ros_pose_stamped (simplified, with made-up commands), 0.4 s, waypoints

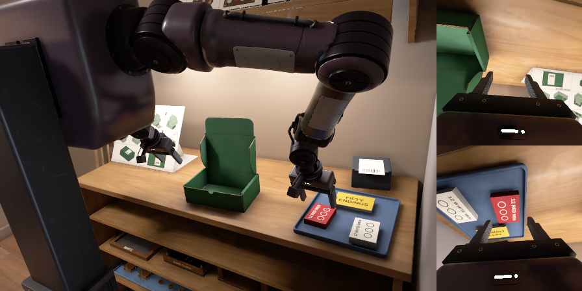R 421 -400 873, 41 -7 -91, 15 99 0, 78. L 427 136 939, 57 2 -82, -3 100 0, 70. Base. Camera -371 -579 1368, 79 50 -35, 49 -86 -12
right_pose: {position: {x: 0.4205, y: -0.3999, z: 0.8732}, orientation: {x: 0.074, y: 0.974, z: -0.018, w: 0.214}}
right_gripper: {position: 0.0781}
left_pose: {position: {x: 0.4267, y: 0.1364, z: 0.9386}, orientation: {x: -0.015, y: 0.954, z: 0.007, w: 0.301}}
left_gripper: {position: 0.0703}
base: {forward: 0.0000, left: 0.0000, turn_left: 0.000}

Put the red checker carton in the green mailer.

right_pose: {position: {x: 0.4281, y: -0.4085, z: 0.8253}, orientation: {x: 0.071, y: 0.974, z: -0.017, w: 0.215}}
left_pose: {position: {x: 0.4270, y: 0.1364, z: 0.9382}, orientation: {x: -0.015, y: 0.954, z: 0.007, w: 0.301}}
base: {forward: 0.0001, left: -0.0001, turn_left: -0.001}
